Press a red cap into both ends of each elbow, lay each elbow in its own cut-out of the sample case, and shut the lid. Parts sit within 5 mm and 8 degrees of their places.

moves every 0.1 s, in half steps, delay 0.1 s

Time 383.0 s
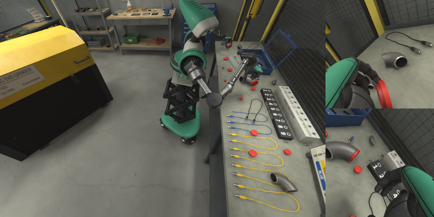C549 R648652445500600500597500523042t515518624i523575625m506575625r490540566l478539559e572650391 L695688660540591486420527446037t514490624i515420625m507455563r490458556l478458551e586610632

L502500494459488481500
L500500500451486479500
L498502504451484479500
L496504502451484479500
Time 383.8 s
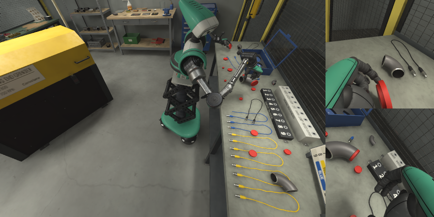C549 R648652445500600500597500523042t515518624i523575625m506575625r490540566l478539559e572650391 L696689659567555450438503421037t514490624i515420625m507455563r490458556l478458551e591613630

L500516500
L498508502498500500500
L500502500
hold
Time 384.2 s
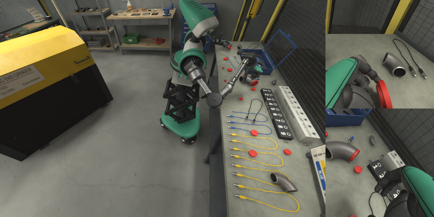C549 R648652445500600500597500523042t515518624i523575625m506575625r490540566l478539559e572650391 L696692659569550448440500420037t514490624i515420625m507455563r490458556l478458551e590618632

hold
hold
L500504500
L500508500
L498510500
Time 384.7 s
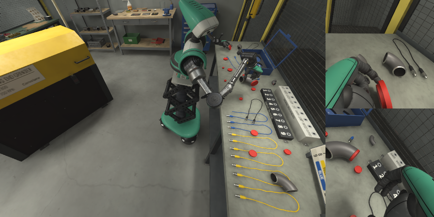C549 R648652445500600500597500523042t515518624i523575625m506575625r490540566l478539559e572650391 L696693658569550448440500420037t514490624i515420625m507455563r490458556l478458551e590619632

L500506500
L500504500
hold
hold
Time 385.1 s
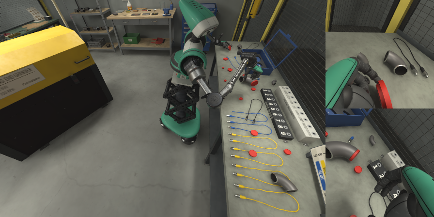C549 R648652445500600500597500523042t515518624i523575625m506575625r490540566l478539559e572650391 L696694659569550448440500420037t515490624i515420625m507455563r490458556l478458551e590621632

hold
Lt500494500i501506500
Lt499500500i499500500
Lt500501500i500499500
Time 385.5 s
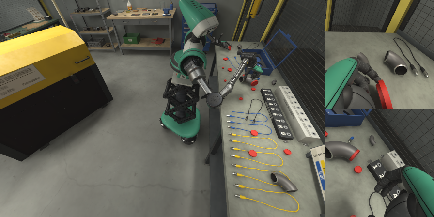C549 R648652445500600500597500523042t515518624i523575625m506575625r490540566l478539559e572650391 L696694659569550448440500420038t515490624i515419626m507455563r490458556l478458551e590621632

Lt500502500i500499500
Lt500502500i500498500
Lt500503500i500497500
Lt500507500i500491500m500501504r500500503l500501501
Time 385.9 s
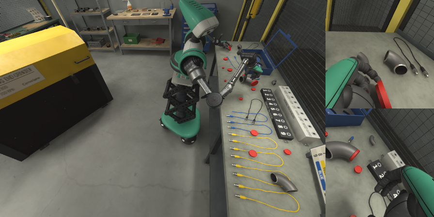C549 R648652445500600500597500523042t515518624i523575625m506575625r490540566l478539559e572650391 L696694658569550448440500420041t515492624i515418626m507455563r490458556l478458551e590621632

Li500491500m500501506r500501504l501502505
Li500493500m500500506r500503505l500501504
Lm500500506r500501506l500501503
Lm500500506l500500502
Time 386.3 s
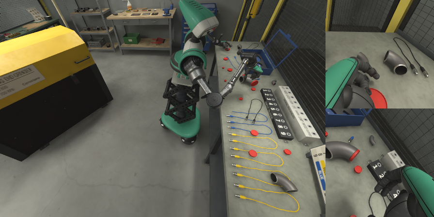C549 R648652445500600500597500523042t515518624i523575625m506575625r490540566l478539559e572650391 L696694658569550448440500420052t515499624i515408626m507456570r490460562l478460555e590621632

Lr500499503
L498498502r500500502l500500502
L494496504
L489494507l500500502
